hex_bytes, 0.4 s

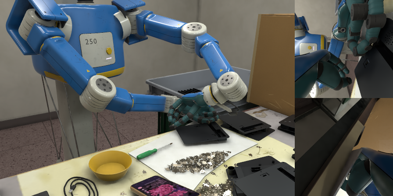R 218 370 817, 15 -2 -99, 98 -14 15, 0, tips 17 37 106, 19 53 108, 7 44 66. L 96 368 809, -64 74 -22, 45 12 -89, 10, tips 15 -34 124, 21 -60 125, 4 -59 125. Base. Camera 1155, 0 33 94, 100 0 0

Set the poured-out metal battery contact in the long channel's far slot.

800800800800800800FFF80080080080080080080080080085A7567E98E485498FE53800800800800800800800800800800800800
